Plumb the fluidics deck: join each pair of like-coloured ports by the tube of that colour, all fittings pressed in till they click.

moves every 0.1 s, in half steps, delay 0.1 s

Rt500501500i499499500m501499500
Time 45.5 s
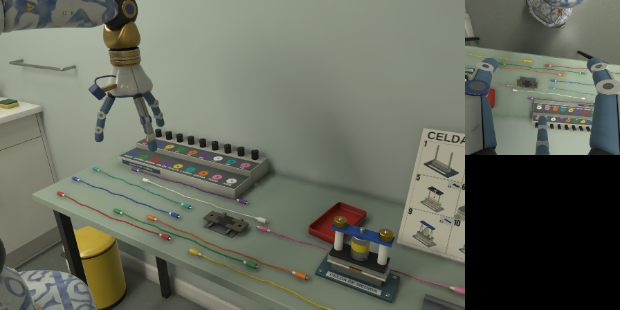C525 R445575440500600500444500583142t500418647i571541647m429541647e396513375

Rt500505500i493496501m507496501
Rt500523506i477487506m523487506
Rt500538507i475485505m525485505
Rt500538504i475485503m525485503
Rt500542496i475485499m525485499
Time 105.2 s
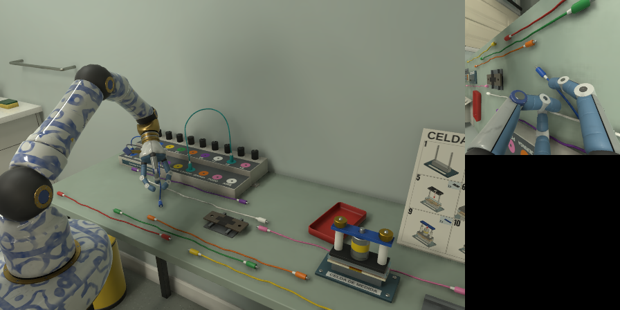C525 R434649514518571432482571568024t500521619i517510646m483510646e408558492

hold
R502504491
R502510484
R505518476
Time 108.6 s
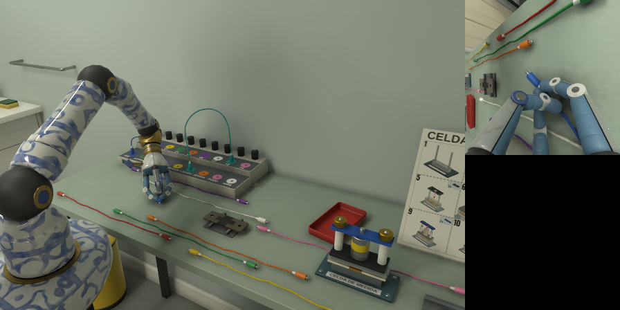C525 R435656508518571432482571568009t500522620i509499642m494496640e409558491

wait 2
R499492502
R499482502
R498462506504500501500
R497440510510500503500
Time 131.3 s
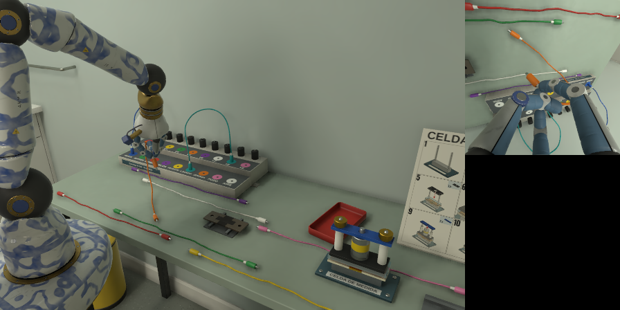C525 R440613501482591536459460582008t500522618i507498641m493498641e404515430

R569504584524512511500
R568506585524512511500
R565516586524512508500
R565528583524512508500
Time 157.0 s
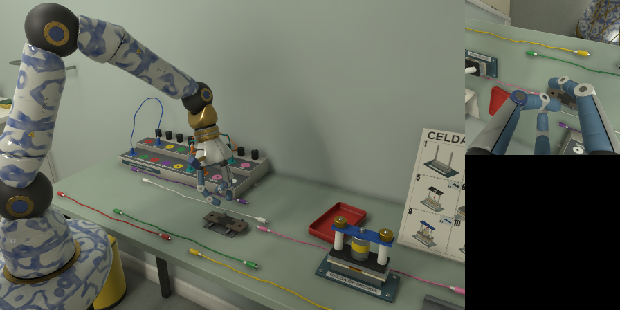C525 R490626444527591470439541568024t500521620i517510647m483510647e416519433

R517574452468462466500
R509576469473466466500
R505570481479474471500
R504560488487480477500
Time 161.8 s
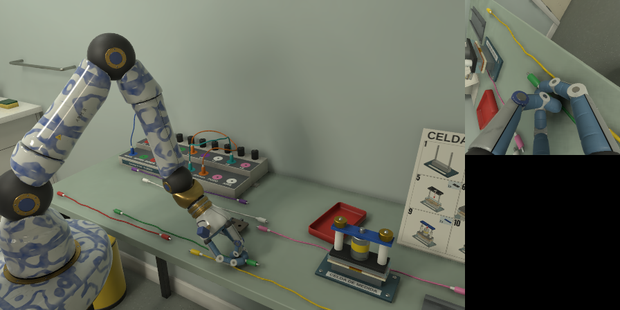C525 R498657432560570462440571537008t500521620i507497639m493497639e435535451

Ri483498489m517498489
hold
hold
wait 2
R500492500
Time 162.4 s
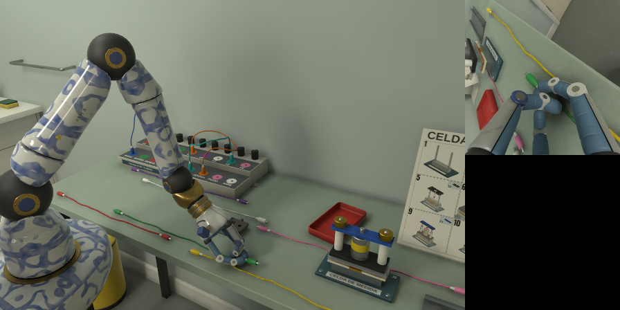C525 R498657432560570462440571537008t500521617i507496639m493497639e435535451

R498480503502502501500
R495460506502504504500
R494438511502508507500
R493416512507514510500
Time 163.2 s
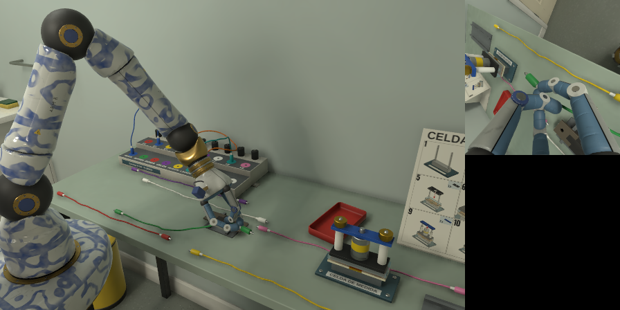C525 R495630437543581460441559555008t500521617i507496639m493497639e415520436

R462422559520530520500
R453442575520530520500
R448462584519528517500
R446478590521528516500
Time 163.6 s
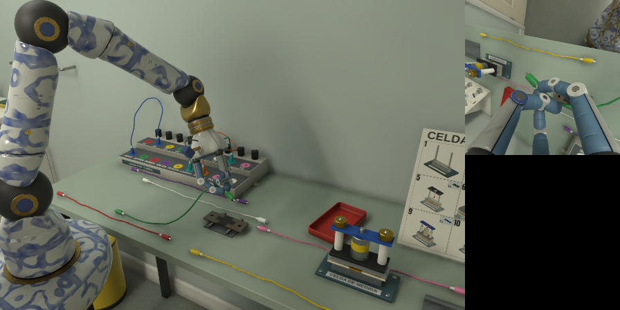C525 R486615451524591466448542574008t500521617i507496639m493497639e411518435

R444490593523530515500
R444498593525530514500
R442500592524530511500
R442500592524530511500
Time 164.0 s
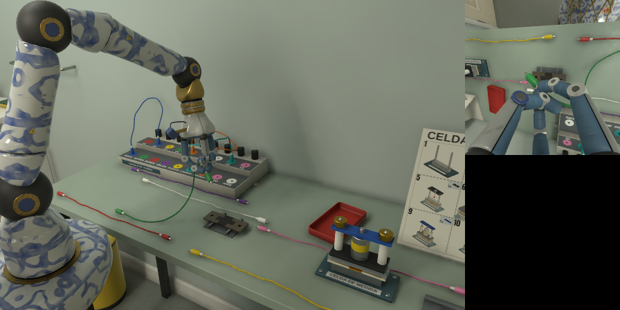C525 R474613472509597479462523590008t500521617i507496639m493497639e411518438

R442500592525528509500
R442502592527528508500
R441500591527530508500
R441500591526530505500
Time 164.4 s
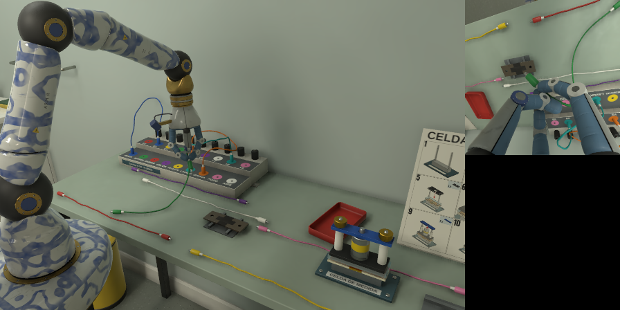C525 R461613492501600496481504598008t500521617i507496639m493497639e409518440

R442500592528530504500
R439500592528530504500
R439502592527528501500
R441502591526528499500
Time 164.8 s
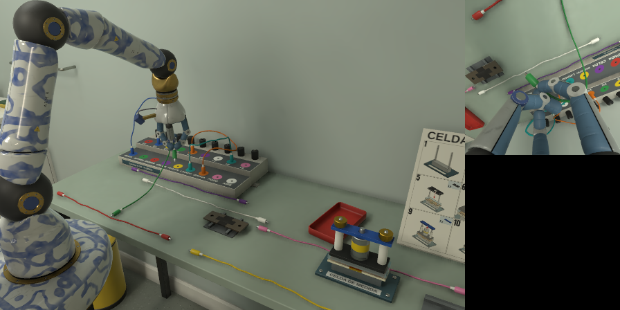C525 R448613512500599515503485599008t500521617i507496639m493497639e406518442

R439500592527530498500
R439502592528530496500
R438502591526530495500
R439502592526530492500
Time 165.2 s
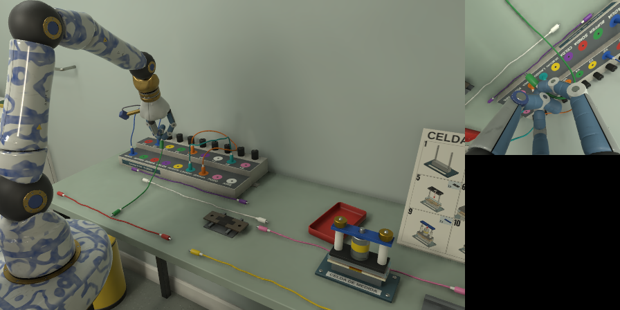C525 R436613533508594532523467591008t500521617i507496639m493497639e402518446

R438502594526530492500
R438504594526528489500
R438506594524528488500
R437514592525530487500
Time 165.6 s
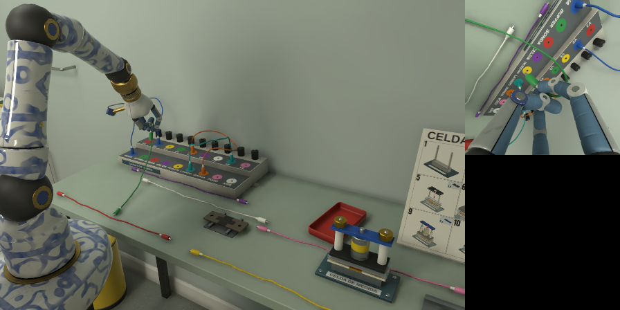C525 R424613553523586545538449577008t500521617i507496639m493497639e393521456

R440526588525530487500
R445540581524528485500
R454552570522526484500
R467554550517518485500
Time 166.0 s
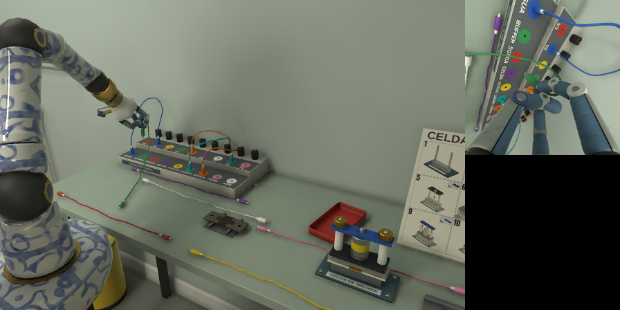C525 R412619572540576551548435559008t500521617i507496639m493497639e374532472

R477550533511512489500
R488538519506508495500
R495524509
R500510503
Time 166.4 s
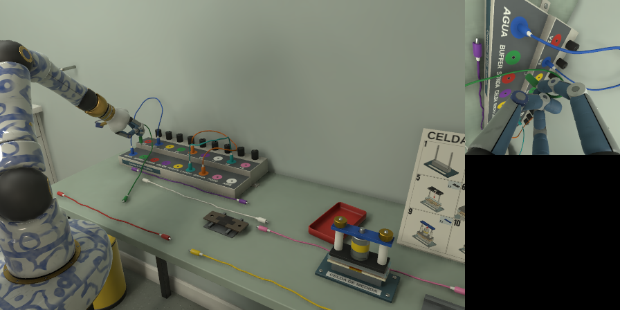C525 R408629578549570552548428551008t500521617i507496639m493497639e364541478

hold
hold
hold
hold
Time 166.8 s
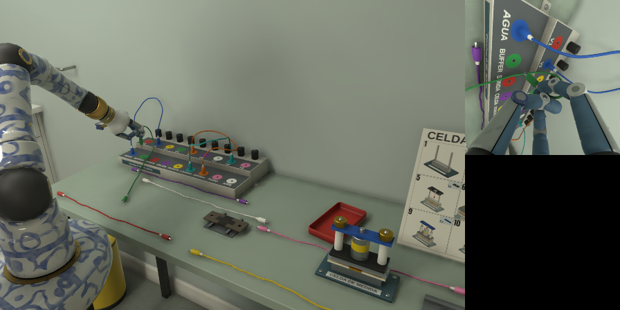C525 R409630578549570552548428550008t500521617i507496639m493497639e364541478

R498506499501500498500
R497514498502500497500
R494526498505500496500e475518506
R494536498505500496500e467526510
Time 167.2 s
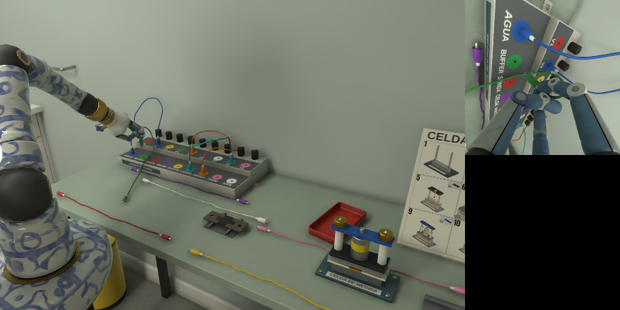C525 R408632578550568553547427549008t500521617i507496639m493497639e361543479

R496536499502500497500
R500530500502500497500
R503522500
R503514500
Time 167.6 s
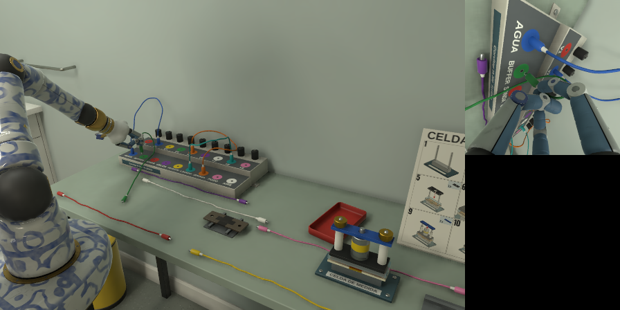C525 R408639578552566555545425548008t500521617i507496639m493497639e355549481

R503510500
R503506500
hold
hold
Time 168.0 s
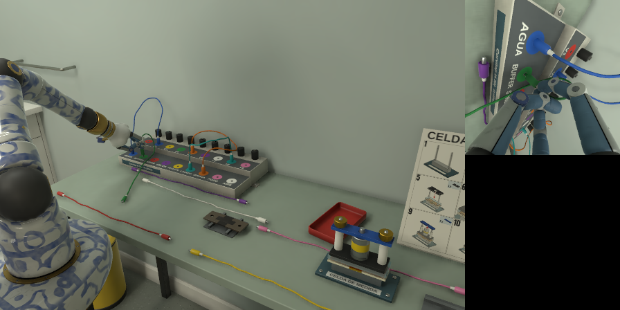C525 R408640578552566555545425547008t500521617i507496639m493497639e354550482

R500508497
R499516494
R498520493
R496524495
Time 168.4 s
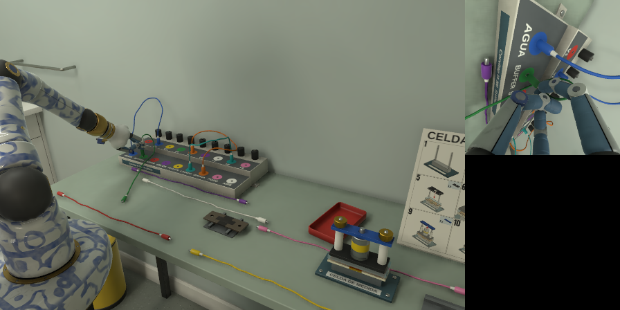C525 R408642576552565555545424547008t500521617i507499639m493499639e352551482

hold
Rt500500503
Rt500500502
Rt500500499
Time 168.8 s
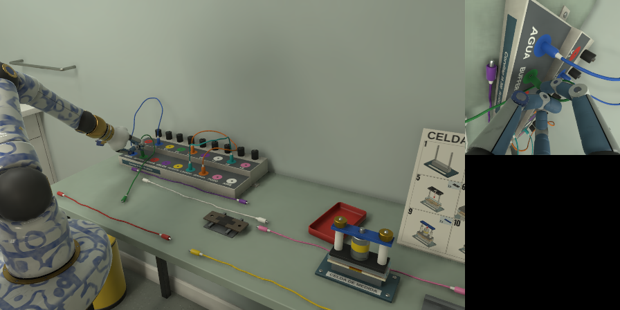C525 R408643576552565555545424547008t500521618i507501640m493501640e351552481

R500514503
R499520502
R497526500
R497532498
R495534496t500500501
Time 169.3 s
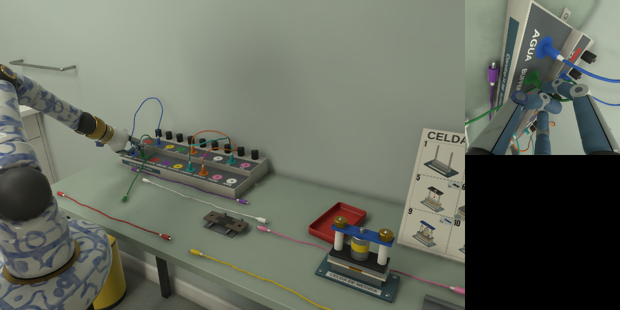C525 R407644576552565555545424547010t500521617i508504641m494506641e349553482

R497528498t500500502
hold
Rt500500502
hold
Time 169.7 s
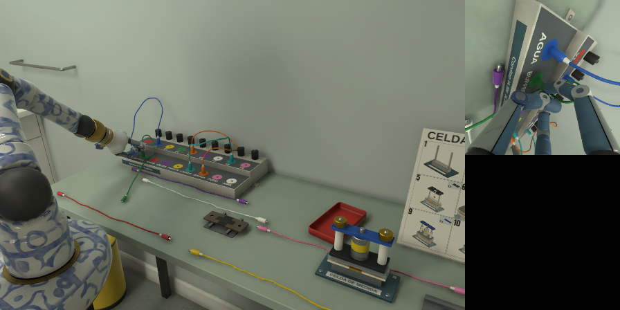C525 R407645575553564555545424546012t500521619i508506642m492507642e348555481

R500518503t500500498
R502510504
R504498508
R504490508
R505486506
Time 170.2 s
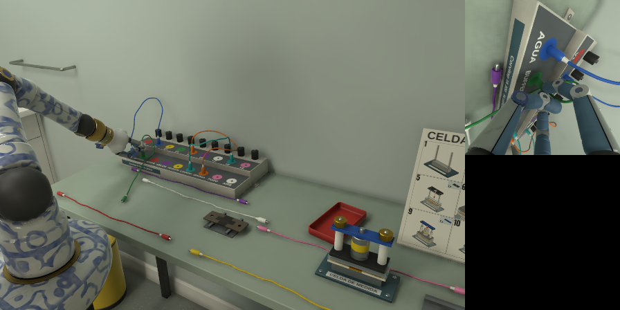C525 R407644576552565555545424547009t500521617i507501641m492502641e351553482

R502490504t500500501i483496488m519496488
Ri483499489m519499489
R498494499t500500502i483499489
hold
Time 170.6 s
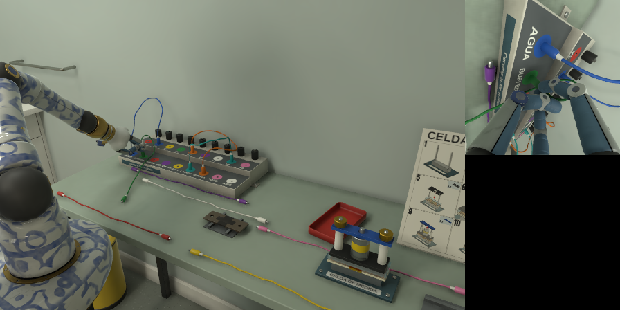C525 R408643577552566554545425548008t500521618i507498640m493498640e352552482

Ri504503501m497503501
Rt500500498i512507500m488507500
Ri510506499m490506499
Ri514508502m488508501
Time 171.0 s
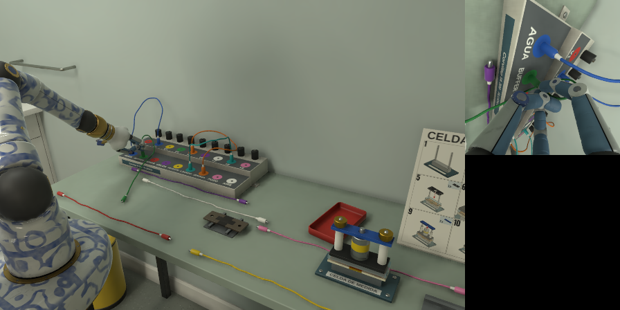C525 R408642577552566555545425547015t500521618i513502640m487501640e352551481

Ri505506505m494506505
Ri500504505m500504505
Rt500500501i497502504m503502504
Ri497501502m503501502
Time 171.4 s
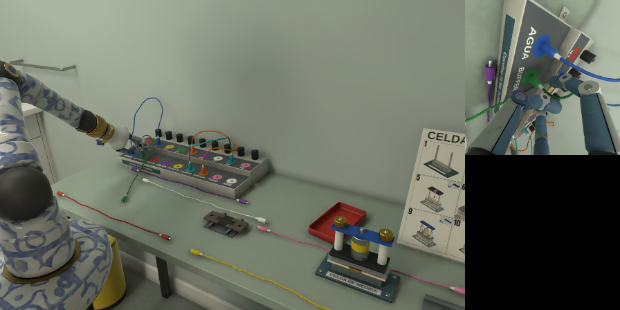C525 R408643576552566555545425547026t500521617i519509645m481508644e352551481

Rt500500502m502501502
hold
Ri499500501
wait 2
R496494495
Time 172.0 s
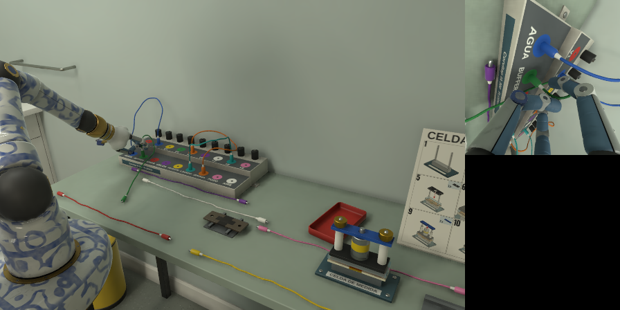C525 R408643576552566555545425547024t500521619i517509647m483510647e352551482

R492486491
R486470482
R485460473496500502500
R488454470485496513500
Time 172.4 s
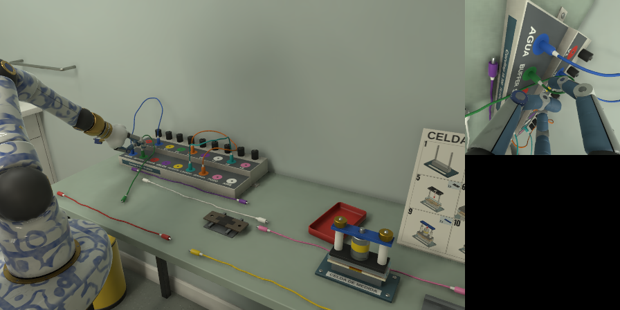C525 R405638574552566555545425548024t500521619i517509647m483510647e353545477

R498452470473492522500
R505450474464488530500
R504450472458484536500
R505452461455478536500
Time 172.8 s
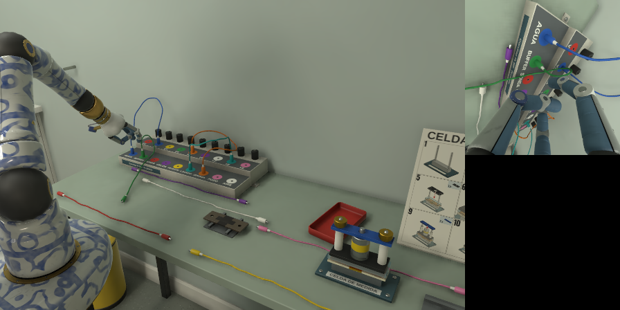C525 R404628567536583542553445564024t500521619i517509647m483510647e381531472

R506460446453474535500
R504472425454470530500
R508484408456466524500
R509504396460462520500
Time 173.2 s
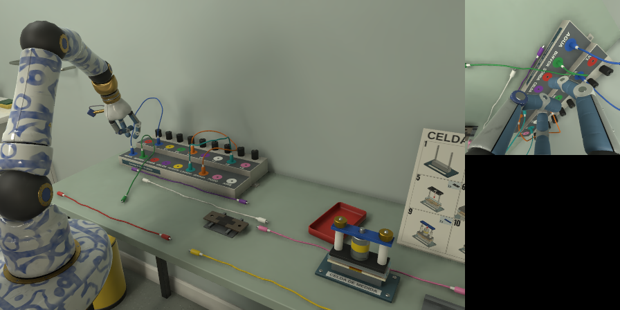C525 R404621553510598517546480587024t500521619i517509647m483510647e396528467

R508524390462460516500
R506550406460462512500
R506568426454464510500
R505576451448468508500
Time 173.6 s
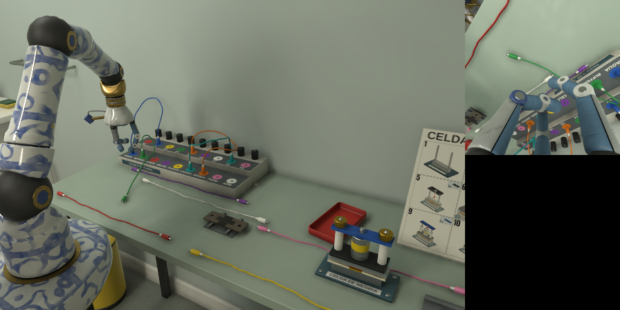C525 R405628531499599490520510597024t500521619i517509647m483510647e402529468

R503572470445474506500
R500564480450480502500
R501558486459486501500
R501544488474492501500
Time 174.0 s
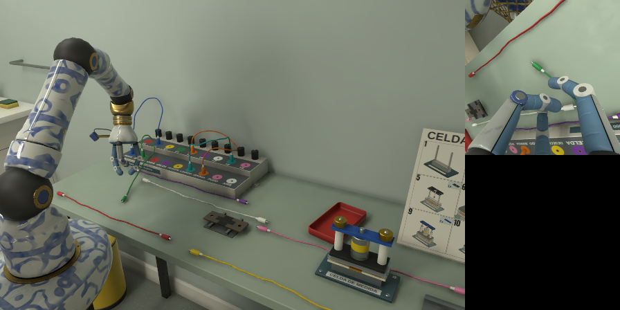C525 R406642524499589454501546589024t500521619i517509647m483510647e404546485

R499528492490496500500
R499512494
hold
hold
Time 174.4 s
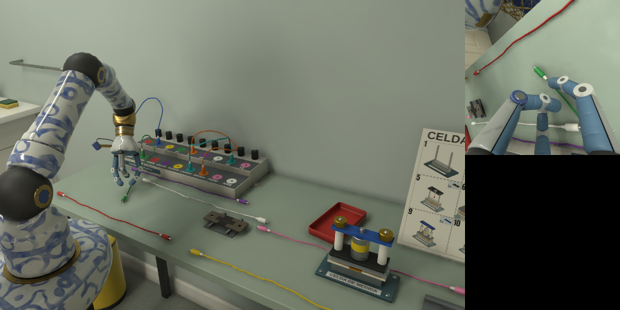C525 R405647522501585447499553585024t500521619i517509647m483510647e404550487

hold
R502506494500504500500
R503514487500506500500
R502526481500508500500
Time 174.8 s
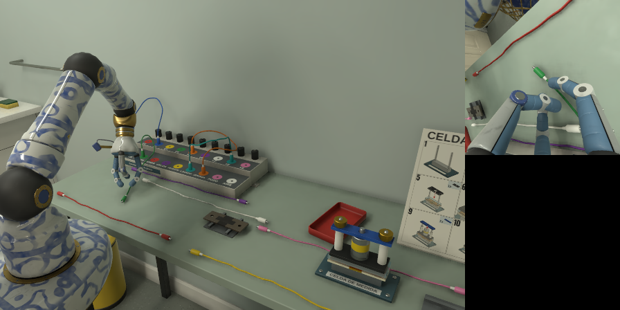C525 R406649521500585447501553585024t500521619i517509647m483510647e405550487

R503532480500510500500
R502532484
R500524490500504500500
R498516496
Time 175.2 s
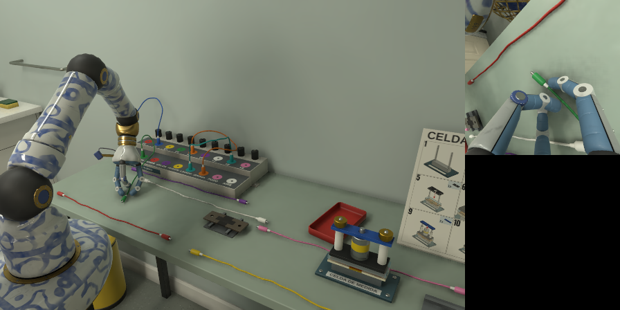C525 R406655517497585447505553584023t500521619i516508646m484509646e406551488

R500510497i500502500
Ri501504501m499503501
Ri503508502m498507502
Ri504511503m497510503
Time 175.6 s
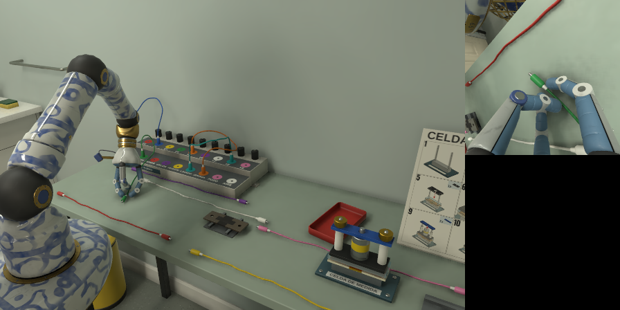C525 R406656517497585447506553585020t500521619i515507645m485507645e406551488

Ri505514504m496513504
R500506500i491502502m509502502
Ri481492491m519492491
Rm518493491
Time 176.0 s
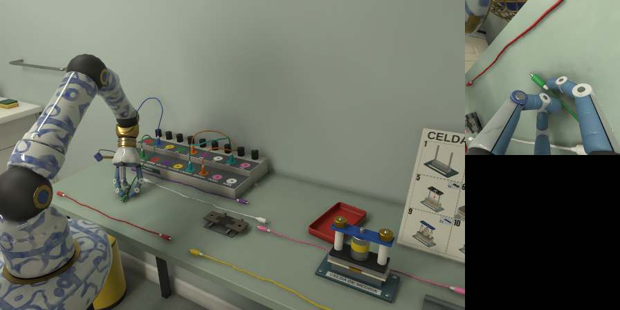C525 R406656517497585447506553585012t500521619i509506645m492506645e406551488

Ri491497495m509497495
Ri490500497m510500497
Ri489500497
Ri489499496
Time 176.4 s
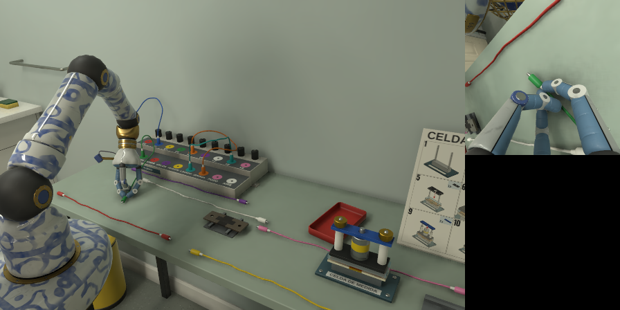C525 R406656517497585447506553584009t500521619i508503645m492503645e406551488

hold
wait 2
Ri485493488m515493488
hold
Rt500500498i485494489m515494489
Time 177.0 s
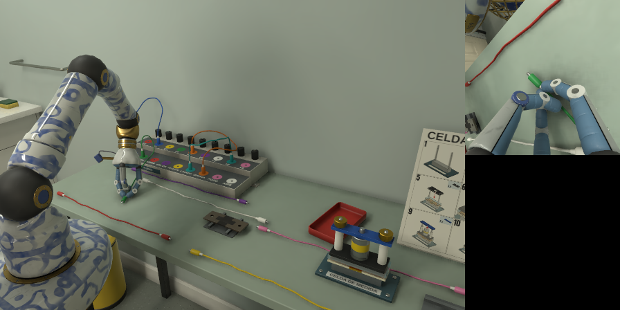C525 R406657517497585447505553584008t500521619i507499642m493499643e406551488

R500500500i486499492m514499492
Rm513500493
hold
Ri487500493
hold
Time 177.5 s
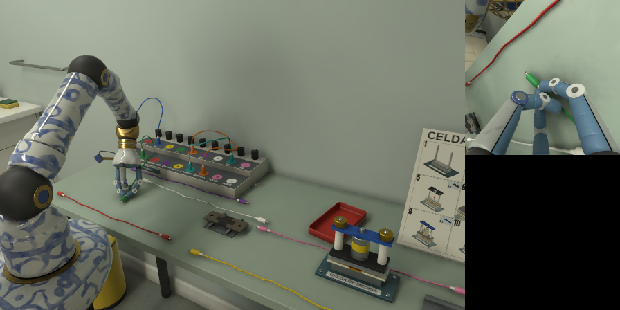C525 R406657517497585447505553584008t500521617i507499642m492499642e406551488

hold
R502492501
R502484501
R504466505504498501500
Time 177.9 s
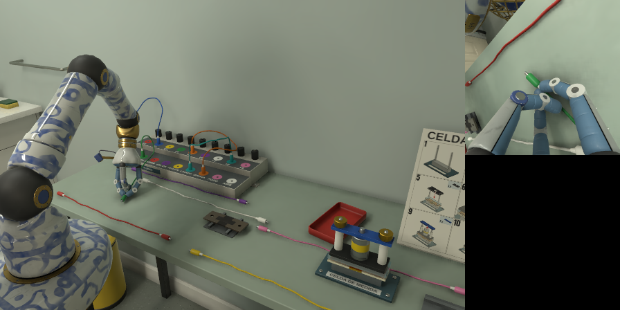C525 R406655517497585447505553585008t500521617i508499642m492499642e406551488

R504446508510496500500
R507424510521494499500
R509408512531490499500
R513398515538486499500
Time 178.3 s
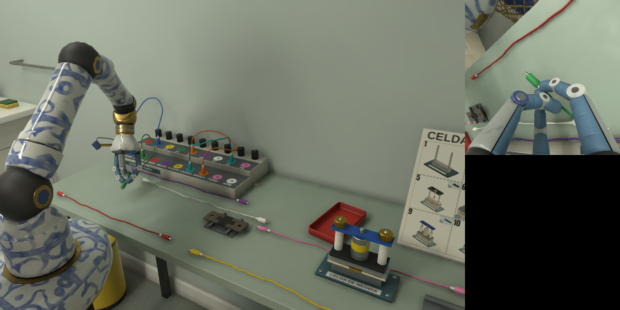C525 R408640520500592460501540592008t500521617i508499642m492499642e405538477

R517398523543482503500
R524406534545482504500
R533416546545484504500
R542434563546484505500
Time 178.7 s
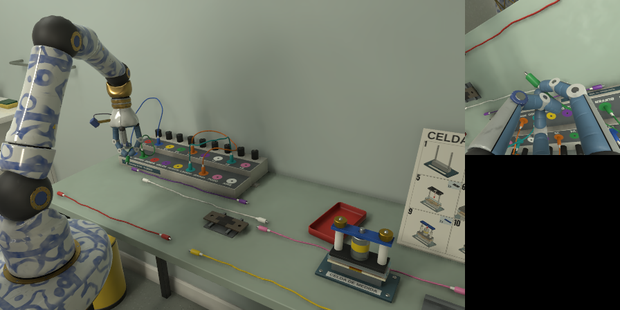C525 R413620528501600493489507599008t500521617i508499642m492499642e403524459

R550454573547482508500
R555472583547482508500
R557488587547482511500
R557498589546482513500
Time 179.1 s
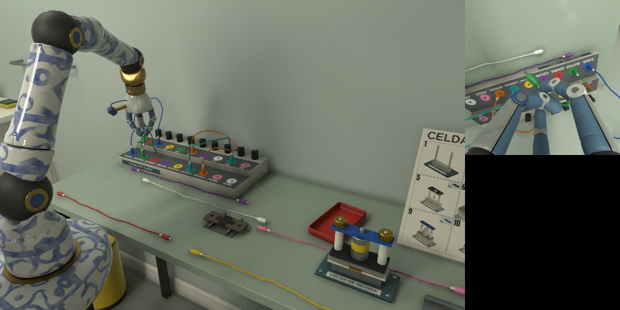C525 R424613547493596526476473593008t500521617i508499642m492499642e410525456

R559506588545484514500
R559514588546484515500
R559520588548484517500
R553532581544484518500
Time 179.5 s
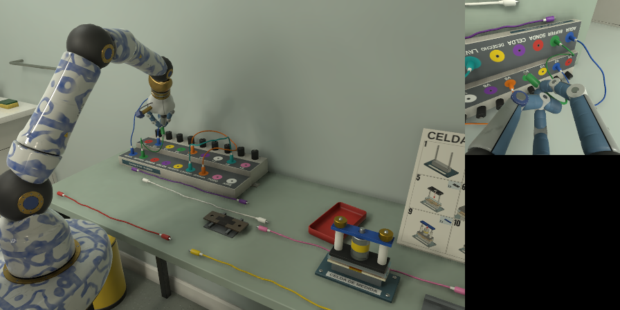C525 R436614566479581554470442576008t500521617i507499642m492499642e428535460

R546544571539486518500
R534548554532490514500
R524546538523492510500
R511536521512496507500
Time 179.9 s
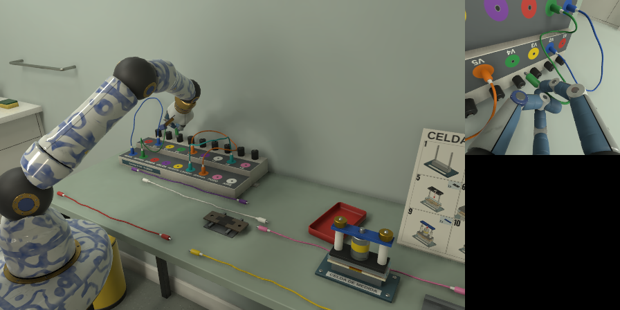C525 R444622579466565568471424558008t500521617i507499642m492499642e445554463

R503524510
R500510503
R499504502
hold
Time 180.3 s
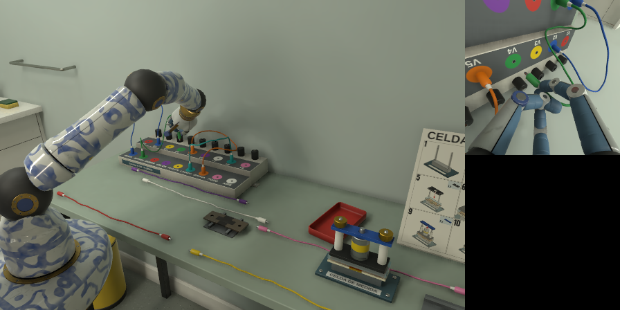C525 R444625581465563570472422556008t500521617i507499642m492499642e447557464

hold
R498510499
R500520500
R502532501
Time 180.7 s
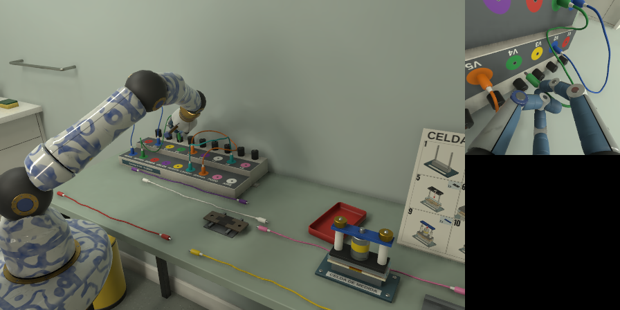C525 R444628581465563570472422556008t500521617i507499642m492499642e447558464

R502538501
R500532503
R501522506
R500514503
